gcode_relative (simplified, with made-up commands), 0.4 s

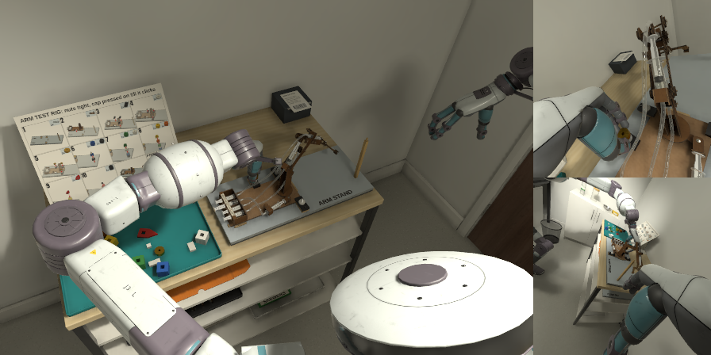R 805 -449 222, 0 1 -100, 9 100 1, 119, tips 21 -14 152, 30 130 154, 6 130 155. L 819 165 70, 1 -3 -100, -99 16 -1, 16, tips 21 -38 153, 34 -76 154, 9 -73 154. Base. Camera -36 240 1015, 66 -9 -75, -10 -99 4

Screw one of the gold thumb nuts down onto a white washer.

T2 G91 G1 X0.1 Y0.1 Z-3.3 A0.0 B0.0 C0.0 S1.6
T2 M100 (thumb) -1.2 5.2 0.9
T2 M100 (index) 0.3 -1.8 0.8
T2 M100 (middle) 0.6 -2.0 1.4
